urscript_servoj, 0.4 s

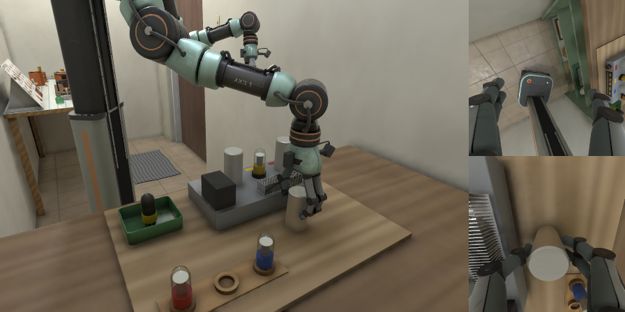R joints 26 17 49 16 -76 44, 532 -404 67, 1 -1 -100, 56 -83 2, 43, tips 0 -30 146, 12 30 147, -12 29 147. L joints -1 20 111 40 -102 113, 416 238 214, 6 -33 -94, 17 -93 34, 126, tips 0 75 145, 12 -74 147, -12 -74 147. Torso joints 922. Base. Camera 421 -950 427, -5 91 -41, 100 6 2
servoj([0.4590, 0.3038, 0.8621, 0.2708, -1.3315, 0.7742]) # right
rq_move(169) # right
set_thumb([0.000, -0.030, 0.146]) # right
set_index([0.012, 0.030, 0.147]) # right
set_middle([-0.012, 0.029, 0.147]) # right
servoj([-0.0199, 0.3419, 1.9450, 0.6968, -1.7827, 1.9681]) # left
rq_move(0) # left
set_thumb([0.000, 0.075, 0.145]) # left
set_index([0.012, -0.074, 0.147]) # left
set_middle([-0.012, -0.074, 0.147]) # left
set_torso([0.922])
set_base([0.000, 0.000, 0.0000])

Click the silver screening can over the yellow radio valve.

rq_move(210) # right
set_thumb([0.000, 0.005, 0.130]) # right
set_index([0.012, 0.001, 0.137]) # right
set_middle([-0.012, 0.002, 0.137]) # right
set_base([0.000, 0.000, 0.0001])
